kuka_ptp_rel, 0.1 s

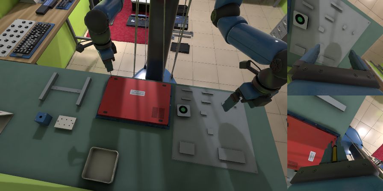R joints -2 -13 117 0 -104 -124, 351 -206 101, 0 0 -100, -81 -59 0, 18. L joints 17 11 97 0 -108 0, 480 339 136, 0 0 -100, -30 95 0, 94. Torso joints 787. Base. Camera 794 19 633, -51 -7 -86, -16 99 2

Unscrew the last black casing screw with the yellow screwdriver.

R: PTP_REL {A1 0.01, A2 0.00, A3 0.18, A4 0.03, A5 -0.17, A6 12.39}
R: GRIP(0.0)
